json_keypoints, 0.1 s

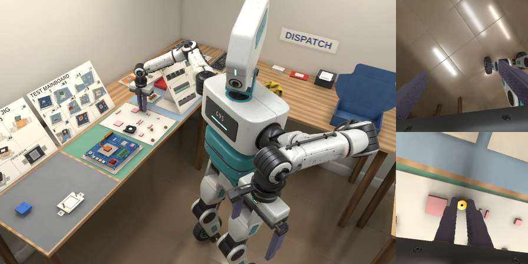R 170 -688 26, 0 0 -100, -60 80 0, 16. L 362 447 415, 0 0 -100, 0 -100 0, 128. Base. Camera 767 748 1146, -44 -63 -64, -84 54 5
{"right": {"points": [170.3, -688.1, 146.2, 181.1, -702.6, 26.2, 159.8, -673.8, 26.2]}, "left": {"points": [361.7, 446.9, 535.2, 361.9, 372.8, 415.2, 361.7, 520.8, 415.2]}, "base": [0.0, 0.0, 0.000]}

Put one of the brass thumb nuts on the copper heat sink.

{"right": {"points": [170.3, -688.1, 157.2, 176.4, -696.3, 37.2, 164.4, -680.0, 37.2]}, "base": [0.2, 0.0, 0.000]}
